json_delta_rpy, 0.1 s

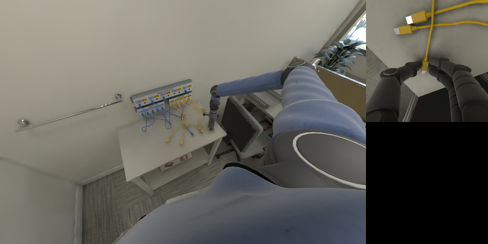R 597 -567 23, -16 4 -99, 75 -64 -15, 15, tips 0 -23 179, 15 14 176, -15 16 178. Base. Head -27 51. Camera 123 -43 922, 56 -28 -78, -45 -89 0

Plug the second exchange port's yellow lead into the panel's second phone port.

{"arm": {"position": {"x": -1.4, "y": 1.5, "z": -1.0}, "rotation": {"roll": -1.4, "pitch": -1.4, "yaw": 0.0}, "grip": 0.09, "thumb": {"thumb_x": 0.0, "thumb_y": 0.9, "thumb_z": -0.3}, "index": {"index_x": 0.0, "index_y": 0.9, "index_z": 0.6}}}
